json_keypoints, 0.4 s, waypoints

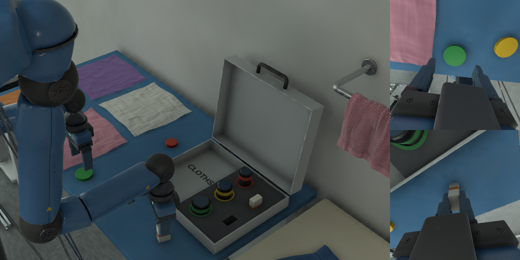R 322 -219 48, 1 0 -100, -27 -96 0, 20. L 261 153 72, 0 0 -100, 0 -100 0, 76. Base. Camera -222 -1116 1198, 47 64 -61, 81 -59 0
{"right": {"points": [321.3, -219.1, 167.6, 327.5, -200.0, 47.7, 316.8, -238.2, 47.6]}, "left": {"points": [260.7, 152.1, 192.5, 260.7, 104.5, 72.3, 260.7, 200.8, 72.7]}, "base": [0.0, 0.0, 0.000]}

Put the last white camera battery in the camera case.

{"right": {"points": [321.3, -219.2, 178.3, 326.6, -203.1, 58.4, 317.6, -235.4, 58.3]}, "left": {"points": [260.7, 152.0, 192.5, 260.6, 104.4, 72.3, 260.6, 200.8, 72.7]}, "base": [0.2, 0.1, 0.000]}
